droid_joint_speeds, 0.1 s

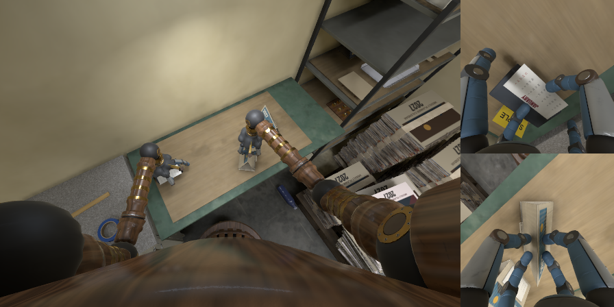R joints 40 24 -77 83 23 -89 -3, 600 -104 121, 0 0 -100, 79 62 0, 39, tips 0 -30 178, 28 0 178, 0 28 178, -28 0 178. L joints -57 -16 56 94 13 -86 32, 468 345 63, 0 -1 -100, -85 -53 0, 52, tips 0 36 166, 116 0 177, 0 -36 166, -121 0 175. Torso joints 737. Camera 97 1 1100, 43 0 -90, 0 -100 0

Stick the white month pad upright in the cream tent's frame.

[-0.04, 0.00, 0.01, -0.08, 0.00, 0.07, -0.01, 0.83, 0.000, 0.000, 0.000, 0.000, 0.000, 0.000, 0.000, 0.000, 0.000, 0.000, 0.000, 0.000, 0.00, 0.01, 0.01, 0.00, 0.00, 0.00, 0.00, 0.81, 0.000, 0.000, 0.000, 0.000, 0.000, 0.000, 0.000, 0.000, 0.000, 0.000, 0.000, 0.000, 0.000]
